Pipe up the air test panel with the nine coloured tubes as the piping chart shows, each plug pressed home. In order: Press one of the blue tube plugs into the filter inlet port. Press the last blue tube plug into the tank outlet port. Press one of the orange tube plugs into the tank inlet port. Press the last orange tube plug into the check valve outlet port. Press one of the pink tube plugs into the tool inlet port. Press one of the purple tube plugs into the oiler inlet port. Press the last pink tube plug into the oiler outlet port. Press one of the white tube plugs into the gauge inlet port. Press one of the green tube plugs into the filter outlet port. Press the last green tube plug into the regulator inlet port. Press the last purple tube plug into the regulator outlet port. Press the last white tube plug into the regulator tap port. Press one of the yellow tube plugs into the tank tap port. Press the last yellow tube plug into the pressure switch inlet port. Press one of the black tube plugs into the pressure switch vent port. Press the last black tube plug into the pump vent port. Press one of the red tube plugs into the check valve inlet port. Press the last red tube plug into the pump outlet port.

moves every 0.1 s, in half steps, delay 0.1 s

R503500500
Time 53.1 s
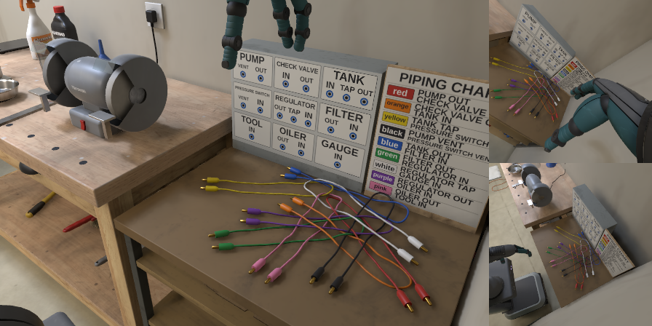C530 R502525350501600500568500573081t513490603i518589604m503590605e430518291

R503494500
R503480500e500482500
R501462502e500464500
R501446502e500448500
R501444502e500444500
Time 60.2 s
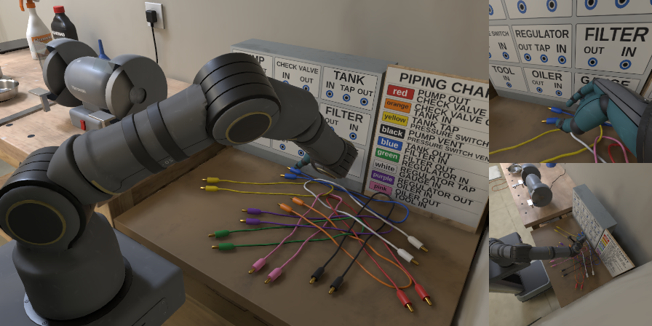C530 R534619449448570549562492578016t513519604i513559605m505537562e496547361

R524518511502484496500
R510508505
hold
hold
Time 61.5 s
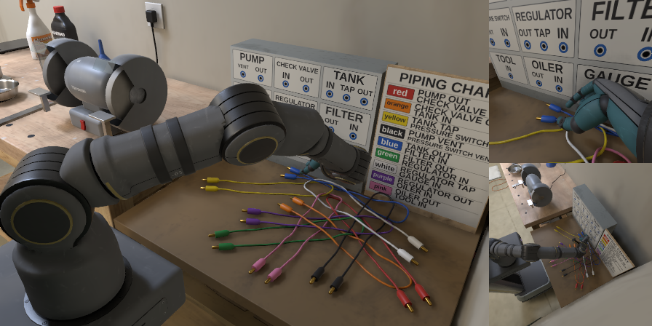C530 R533625454445570545555491583011t513523604i513557605m505537562e497554366

R459540536500496500500t500501500i499500500m500500501
R473540524t499495501i499503501m500500501
R484538512t499492502
R496530505
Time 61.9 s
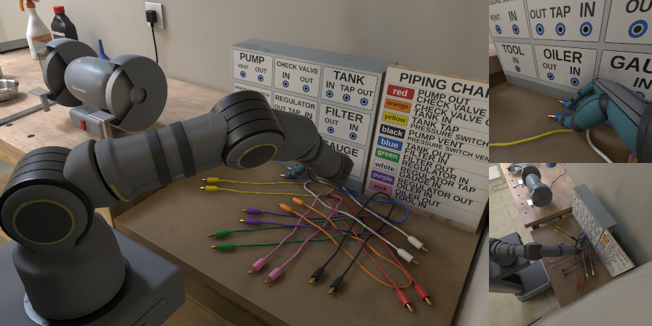C530 R527632459444570544554491584011t512523604i513556605m505537563e497559369

R498522501
hold
hold
hold
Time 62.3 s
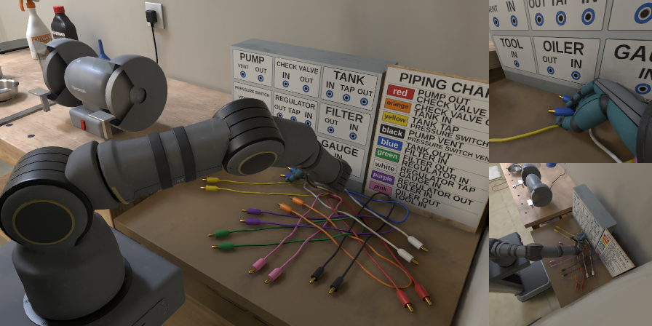C530 R527634459444570544554491584012t515522604i513557605m505537563e497560369

Rt496498500
hold
Rt496502500i500498500
R497506502t497504500i500496500
R495506503
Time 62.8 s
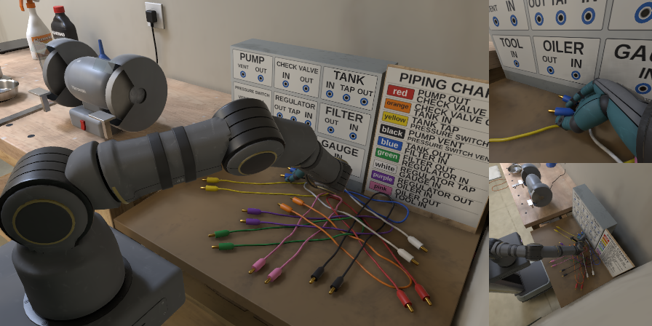C530 R527634459444570544554491584011t515523604i513556605m505537563e497560369

Rt497504500i500496500
Rt497504500i500496500
Ri501496500
Rt497504500i501495500
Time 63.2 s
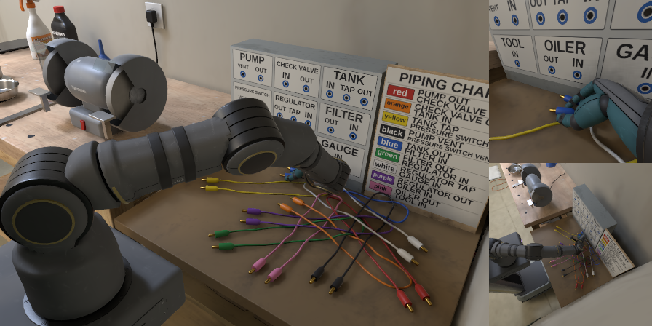C530 R527634459444570544554491584005t516527605i513552605m505537563e497560369

Rt497505499i501495499m500500499
Rt498513496i502487496m500500497
Rt499521492i504480491
Rt499522492i504479491m500500497
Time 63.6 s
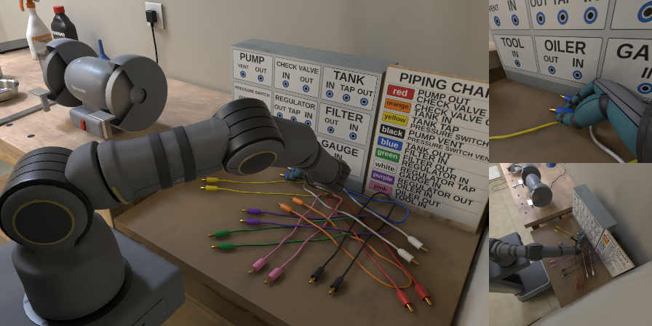C530 R527634459444570544554491584002t516528605i513549605m505537560e497560369

Rt499521492i504480491m500500497
hold
Rm500500497
R500498500
R502490499
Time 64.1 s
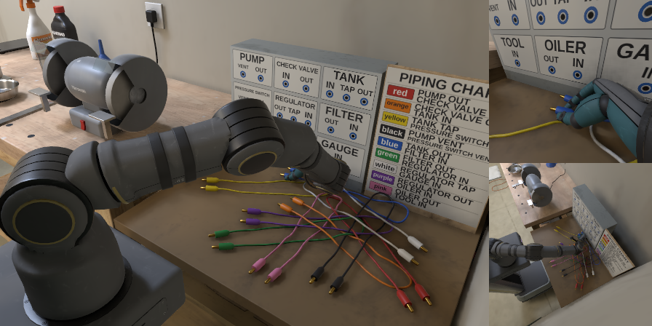C530 R527634459444570544554491584002t517529605i513549605m506537557e497560369

R505474497m500500498
R512456493500502500500t498515495i503486495m500500498
R516444485497512502500t498510497i502491497m500500498
R521440477492524505500m500500498
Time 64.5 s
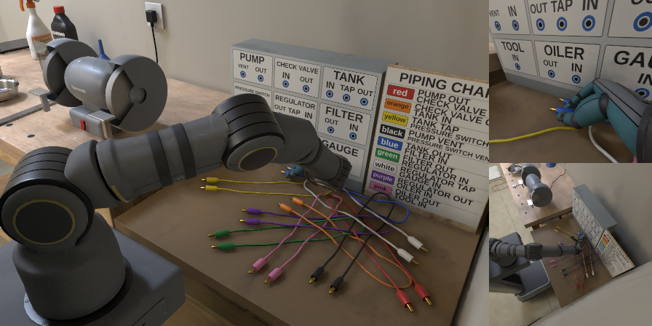C530 R528630459444571544554491583002t516529605i514549606m506537555e497556368

R521444473488542510500t498510497m500501498
R520452468484554515500
R518460465483566518500
R517464463482572521500t500512496i501488496
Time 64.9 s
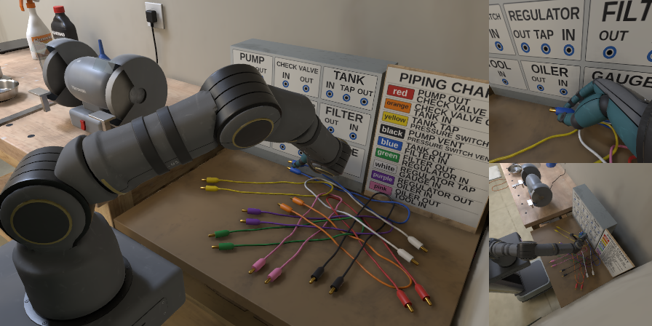C530 R532621454452571552574500568003t514528605i514550606m506538553e493542363

R516464462485578521500t501514495i501486495
R515466460487578520500t502516494i502484494
R515466457490580518500t502518493i503482492
R517464456492580514500t502520492i504480491
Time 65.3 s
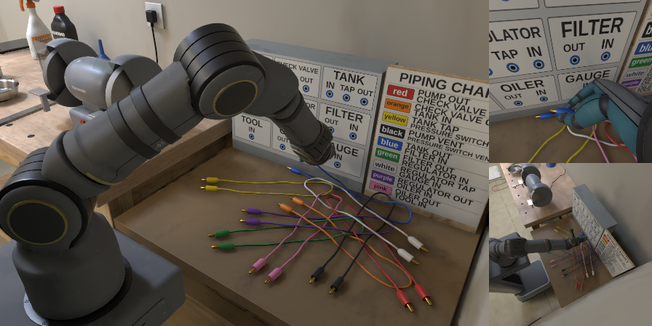C530 R535615448470571564595515528003t514529605i513550606m506538553e488532357

R522460456495580508500i504479491e498490449
R527456457496580498500
R531454459494578487500
R534454464490574480500
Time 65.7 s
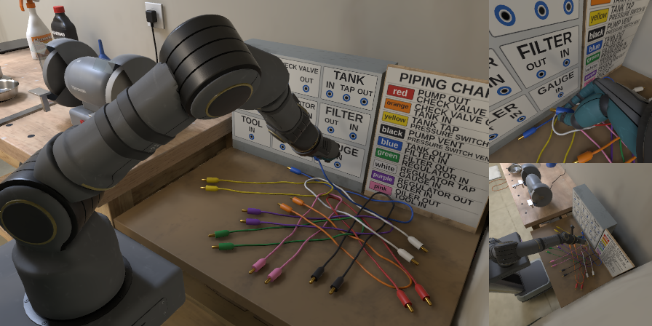C530 R540608441499572570596519482002t515529604i513549605m506538553e487529351

R535456473488566477500
R540462484485556476500
R539472501487538482500
R536482515490524488500
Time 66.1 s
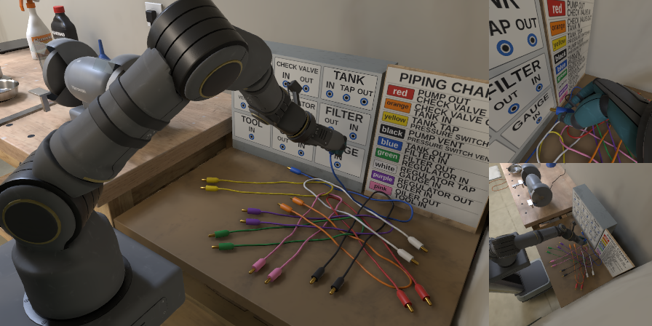C530 R547601436533574559584505446002t515529604i513549605m506538553e484527359

R527492521
R519496519t500514495i503485494
R510498512499502498500t499509497i501490497
Ri501490497
